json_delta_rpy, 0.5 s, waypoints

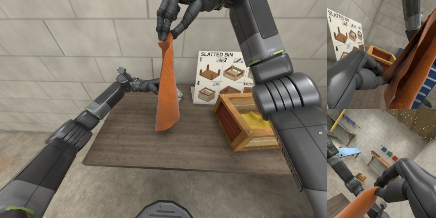R 489 17 406, -25 55 -79, -34 72 61, 0, tips 16 36 126, 23 49 125, 9 51 127, -10 43 56, -22 41 51. L 528 10 177, -71 -63 -31, -54 77 -34, 0, tips 15 -41 126, 24 -50 126, 4 -48 126, -10 -41 57, -21 -41 52. Base. Head 3 35. Camera 164 5 468, 71 4 -71, 5 -100 -1

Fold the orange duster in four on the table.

{"right": {"position": {"x": -2.1, "y": -8.4, "z": 1.4}, "rotation": {"roll": -0.6, "pitch": 0.6, "yaw": -6.1}, "thumb": {"thumb_x": 1.6, "thumb_y": 26.1, "thumb_z": -9.8}, "index": {"index_x": -3.0, "index_y": -10.5, "index_z": -4.8}, "middle": {"middle_x": -4.1, "middle_y": -13.7, "middle_z": -7.9}, "ring": {"ring_x": -0.5, "ring_y": -0.4, "ring_z": 0.2}, "little": {"little_x": 0.7, "little_y": -0.8, "little_z": 0.7}}, "left": {"position": {"x": -1.5, "y": 15.3, "z": 1.5}, "rotation": {"roll": 2.7, "pitch": -3.0, "yaw": 3.6}, "thumb": {"thumb_x": 1.9, "thumb_y": -24.4, "thumb_z": -9.5}, "index": {"index_x": -3.5, "index_y": 12.3, "index_z": -5.1}, "middle": {"middle_x": 1.3, "middle_y": 10.4, "middle_z": -6.3}, "ring": {"ring_x": -0.1, "ring_y": -2.3, "ring_z": -1.4}, "little": {"little_x": 0.3, "little_y": -0.1, "little_z": -0.3}}, "head": {"pan": 0.1, "tilt": 0.0}}
